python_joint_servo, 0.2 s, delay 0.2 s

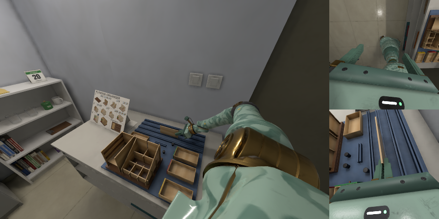R joints 15 81 -64 70 -145 -32 58, 391 -591 65, 76 20 -62, 26 -97 0, 3. L joints 139 45 -114 107 158 -111 91, 402 219 461, 0 0 -100, 0 -100 0, 110. Torso joints 425. Base. Head -51 33. Camera 95 -70 663, 52 -66 -54, -78 -62 0
right.servo_j([0.261, 1.417, -1.109, 1.227, -2.529, -0.551, 1.008])
right.gripper.move(0.003)
left.servo_j([2.429, 0.779, -1.997, 1.865, 2.765, -1.933, 1.595])
left.gripper.move(0.110)
torso.move(0.425)
base.move(0.000, 0.000, 0.000)
head.move(-0.898, 0.574)

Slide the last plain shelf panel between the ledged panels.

right.servo_j([0.241, 1.463, -1.095, 1.284, -2.485, -0.534, 0.968])
right.gripper.move(0.000)
left.servo_j([2.430, 0.780, -1.997, 1.866, 2.765, -1.933, 1.595])
